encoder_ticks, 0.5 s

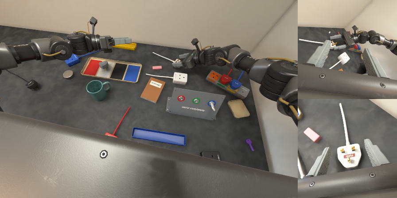R joints 72 14 -101 50 -19 20 -112, 722 -32 38, 33 72 -61, 91 -42 0, 70. L joints 67 58 -92 95 6 25 -76, 616 224 214, 46 -88 -12, -72 -45 53, 68. Torso joints 750. Base. Camera 114 14 628, 47 10 -88, 21 -98 0
2863,2212,897,2617,1829,2275,776,70,2807,2713,1006,3131,2117,2333,1179,68,750,0,0,2048

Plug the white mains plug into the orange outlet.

2853,2191,890,2579,1835,2285,769,35,2807,2713,1006,3131,2117,2334,1179,68,750,0,0,2048
